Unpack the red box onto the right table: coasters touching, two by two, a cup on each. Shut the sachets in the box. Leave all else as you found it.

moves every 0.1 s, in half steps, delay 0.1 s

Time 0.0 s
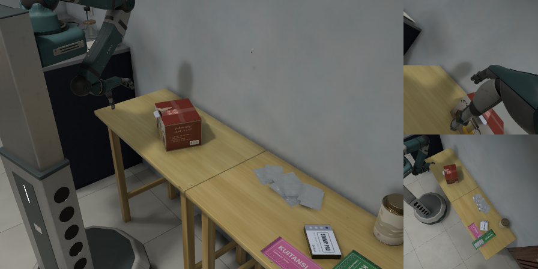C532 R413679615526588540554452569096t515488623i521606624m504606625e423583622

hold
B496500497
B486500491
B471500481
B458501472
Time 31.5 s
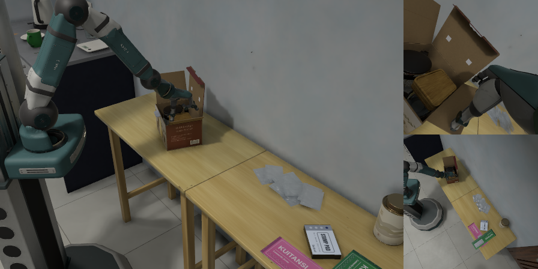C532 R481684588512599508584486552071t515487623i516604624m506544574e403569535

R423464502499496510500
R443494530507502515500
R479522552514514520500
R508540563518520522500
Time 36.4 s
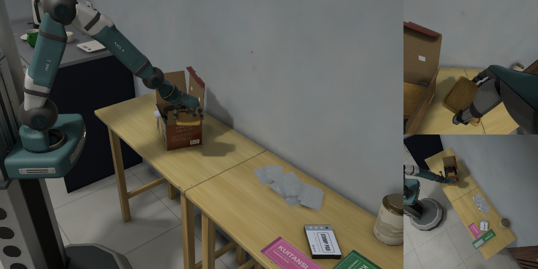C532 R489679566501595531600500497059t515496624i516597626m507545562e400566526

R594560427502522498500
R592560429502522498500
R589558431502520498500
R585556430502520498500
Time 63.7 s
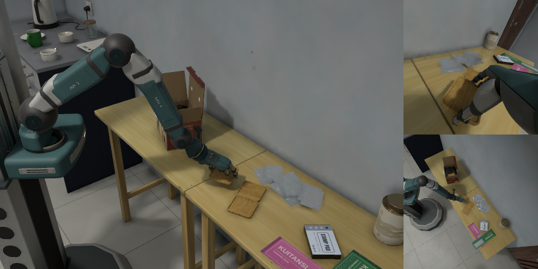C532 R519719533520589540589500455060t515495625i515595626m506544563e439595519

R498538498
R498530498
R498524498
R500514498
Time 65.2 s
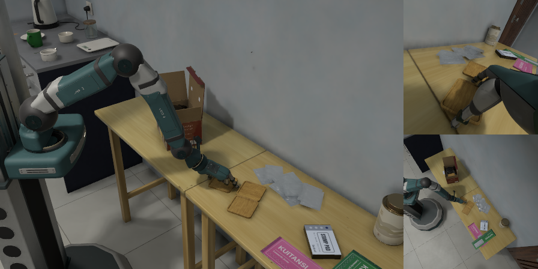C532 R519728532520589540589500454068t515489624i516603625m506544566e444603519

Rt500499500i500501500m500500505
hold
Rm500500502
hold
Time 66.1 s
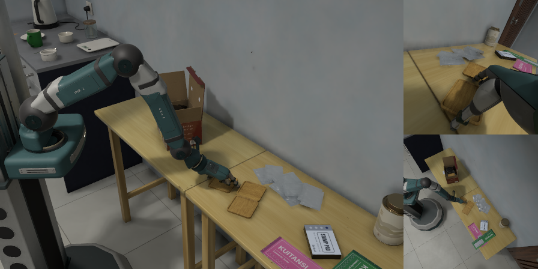C532 R519728532524589540589497454071t515488623i515605624m506543574e444603519

R502490496499498470500
R513492493498500478500
R521496490
R525498488498500498500
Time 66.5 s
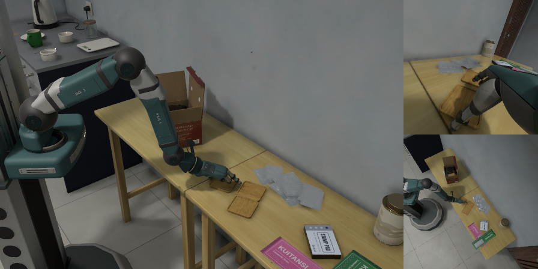C532 R521725531538584539587481455072t516487623i515605624m506544574e445605519

R523500488498500502500
R521500488498500502500
R515500491498500500500
R509500495
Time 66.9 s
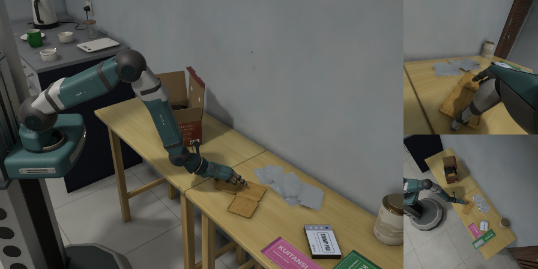C532 R526725529538584538587481455072t516487623i515605624m506544574e446607518

hold
hold
hold
R498484502500500502500t499501500
R491466505501500506500
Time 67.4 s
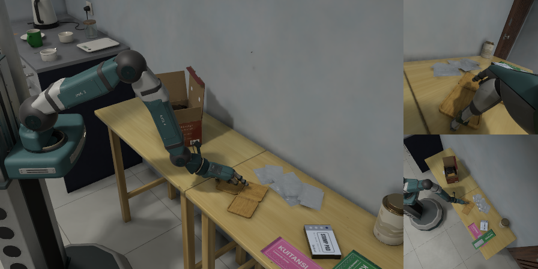C532 R527725529538584538587480456072t516487623i515605624m506544574e446607517

R482446516499498508500
R473432529499494510500
R455426550495488510500
R441426568493482509500
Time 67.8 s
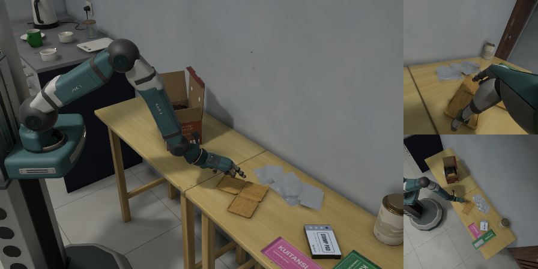C532 R523715532533586538589485457071t515488623i515605624m506544574e440597519

R432428578493478507500
R432428578493478507500
R430428577493478507500
R428426577493476507500
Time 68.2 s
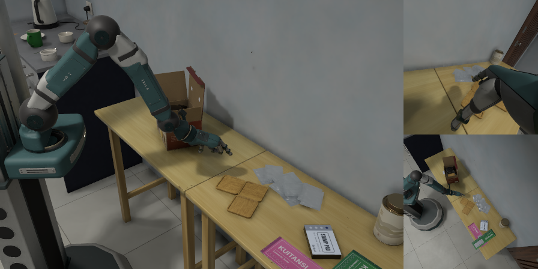C532 R510700546523590538595488471071t515488623i515605624m506544574e426582524

R426426577493476507500
R426428577493476509500
R428432579493474507500
R429438587491472507500
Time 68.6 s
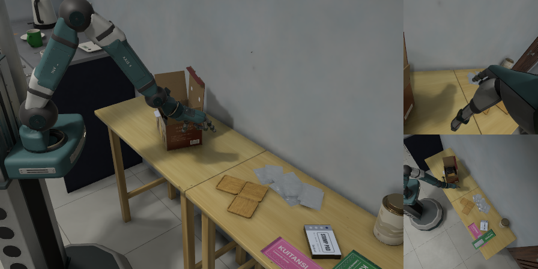C532 R494685560512592536599492487071t515488623i515605624m506544574e408570526

R434450598491468507500
R441462611491466507500
R450480620493466505500
R457496622493468505500
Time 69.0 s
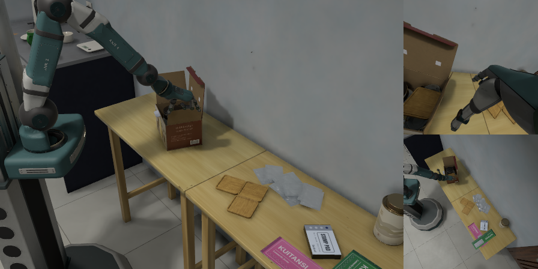C532 R480675579501595531599496510071t515488623i515605624m506544574e396565528

R469524611493472505500
R478550596496478504500
R493574566498486502500
R504582537
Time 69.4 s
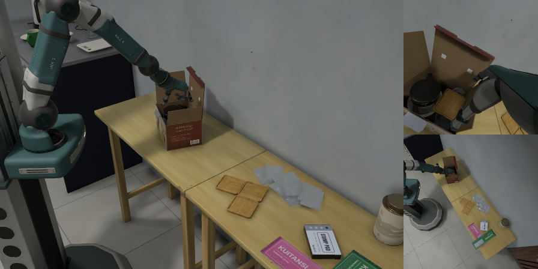C532 R473679600492596526596500529071t515488623i515605624m506544574e400568536

R505556515
R502522504
hold
hold
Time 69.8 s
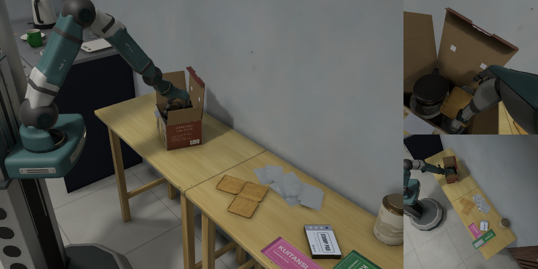C532 R474690605491596525595500531071t515488623i515605624m506544574e407574543

hold
hold
hold
R500500502
hold
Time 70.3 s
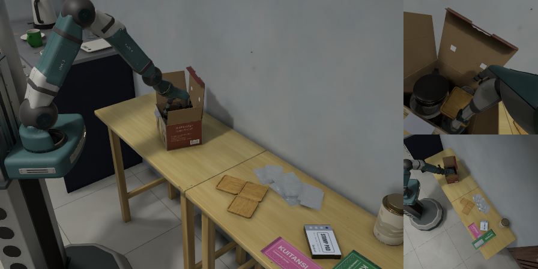C532 R474690605491596525595500531071t515488623i515605624m506544574e407574543

hold
hold
R506516501
R510536501498498500500
R510550501
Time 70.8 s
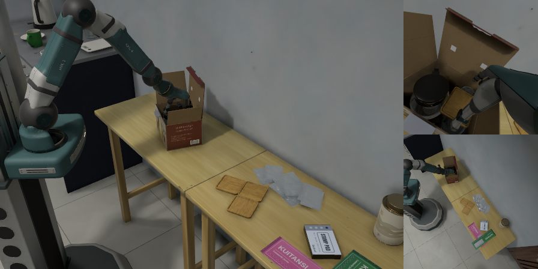C532 R474691605491596525595500531071t515488623i515605624m506544574e408574544

R504554498
R500550498
R500544498
R500534500
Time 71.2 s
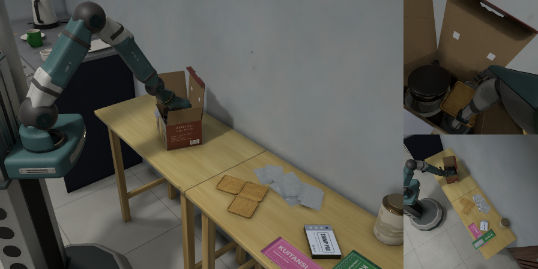C532 R476702605491597524595500532071t515488623i515605624m506544574e414580548

R500524500
R498518500
R498518504
hold
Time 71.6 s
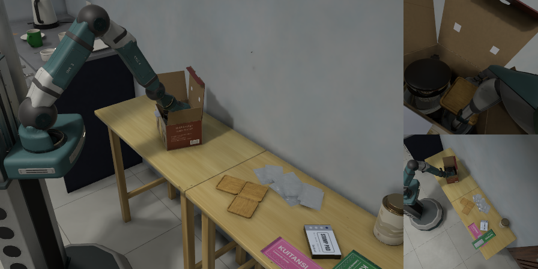C532 R476705604491597523595501532071t515488623i515605624m506544574e416582549

hold
R497514512504500498500
Rt501514502i500489502
hold
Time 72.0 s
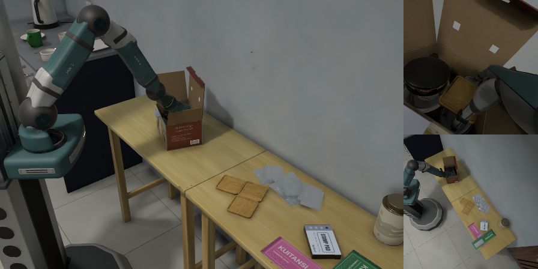C532 R476705603491597523595501532071t515488623i515605624m506544574e416582549

Rt500511501
Rt500500501i500499500
Rt500500502i500494501m500500499
Rt500502501m500500497
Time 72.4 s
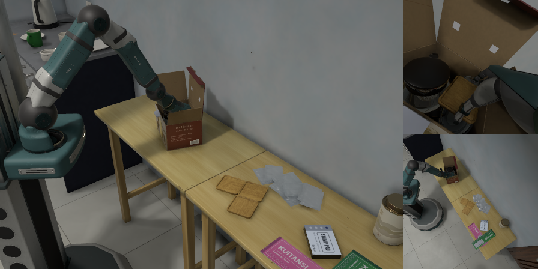C532 R476705603491597523595501532058t515497624i515598625m506544574e416582549

Rt500505501i500492502
Rt500507501i500492501m500500497
Rt500509501i500490501m500500497
Rt500510502i500490501m500500497
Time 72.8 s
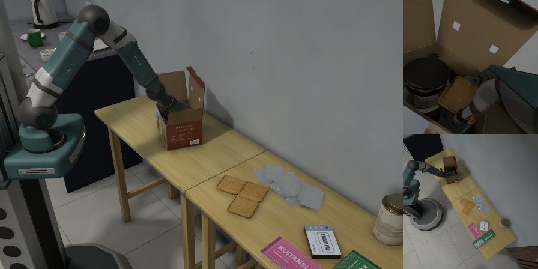C532 R476705603491597523595501532059t515495625i515595626m506544571e416582549

Rt500511502i500489501m500500497
R495502512t500512502i500487501m500500497
R495476512t500513502m500500497
R493446509
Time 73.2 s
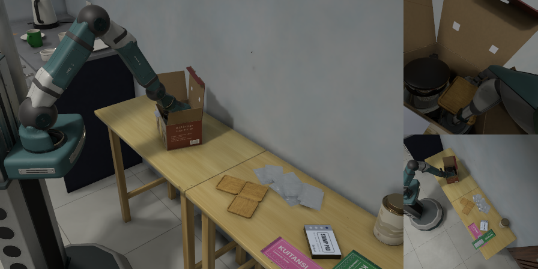C532 R476705604491597523595501532058t515495625i515594626m506544567e416582549

R490418503t500506500i501495500m500501498
R484404494t500503500i501498500m500501498
R477398488t500491498i500509499m500500509
R479420486t499492498m500499510
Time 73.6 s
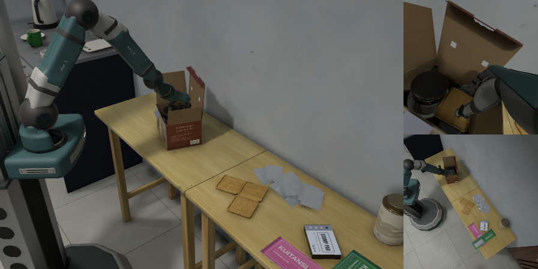C532 R475690604492597525595500532041t516507627i516583627m506545564e407574543

R489462491
Rt500499499
Rt500499500i499500500
Rt500505500i500494500m500500499
